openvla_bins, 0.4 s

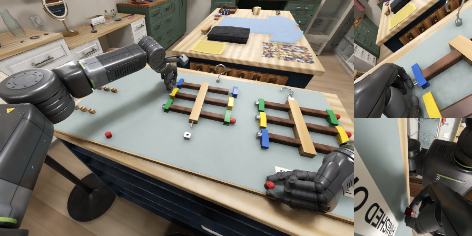R 228 159 341, -74 17 65, -40 66 -63, 6, tips 15 32 124, 16 64 126, 6 43 74, -10 40 66, -21 39 59. L -22 -140 659, 7 70 71, -31 69 -66, 8, tips 18 -31 107, 18 -63 108, 7 -44 74, -10 -40 66, -22 -39 59. Base. Camera 391, -2 -70 -72

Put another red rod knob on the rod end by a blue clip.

128 125 125 128 128 128 0 129 137 124 129 119 124 129 128 125 128 128 126 129 128 126 128 128 128 128 128 128 19 128 128 128 128 128 128 128 128 128 128 128 128 128 128 128 128 128 128
